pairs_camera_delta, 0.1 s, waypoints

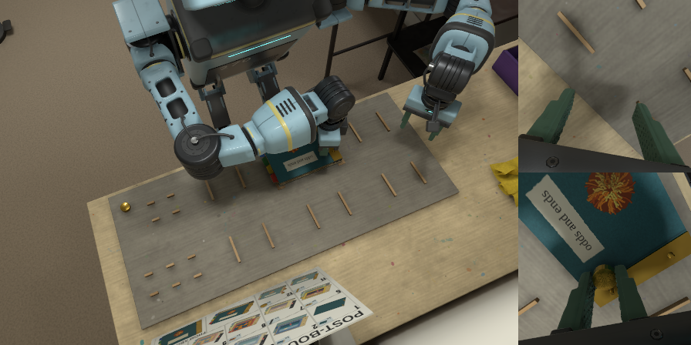R 170 -69 1024, 4 45 89, 1 -89 45, 24. L 404 -110 984, 5 45 89, -85 -44 27, 64. Base. Camera 954, -4 -45 -89

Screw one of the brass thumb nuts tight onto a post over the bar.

R: position x=+5 y=+2 z=+2 rotation rx=+0.1 ry=+0.2 rz=+0.0 grip=-24 | L: position x=-1 y=+0 z=+0 rotation rx=+0.0 ry=+0.2 rz=+0.0 | base forward=+0 left=+0 turn_left=+0.0
